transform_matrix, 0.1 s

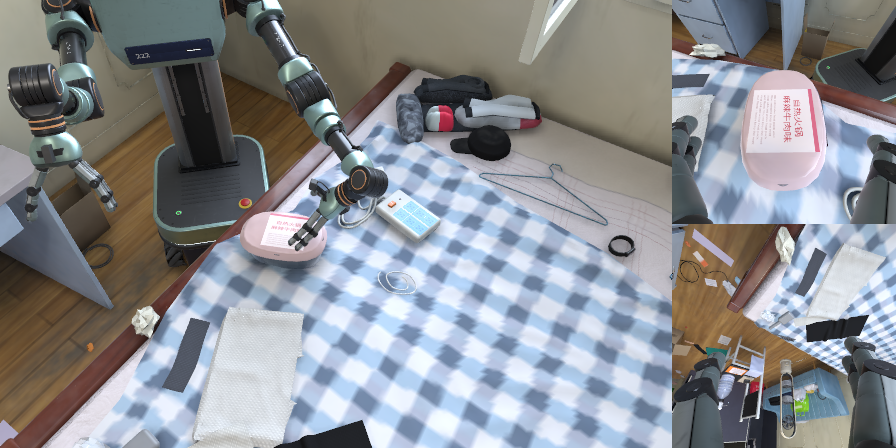R 737 -168 470, 50 0 -87, 0 100 0, 126, tips 0 -75 146, 12 74 147, -12 74 147. L 589 286 156, -23 -67 -71, -92 39 -7, 126, tips 0 94 133, 12 -93 134, -12 -93 134. Camera 1536 213 1309, -62 10 -78, 18 98 -1
right matrix: -0.868 0.002 0.496 0.737 0.001 1.000 -0.001 -0.168 -0.496 0.000 -0.868 0.470; gripper: 0.126; thumb: 0.000 -0.075 0.146; index: 0.012 0.074 0.147; middle: -0.012 0.074 0.147
left matrix: -0.322 -0.917 -0.234 0.589 -0.633 0.393 -0.667 0.286 0.704 -0.066 -0.707 0.156; gripper: 0.126; thumb: 0.000 0.094 0.133; index: 0.012 -0.093 0.134; middle: -0.012 -0.093 0.134

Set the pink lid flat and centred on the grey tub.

done
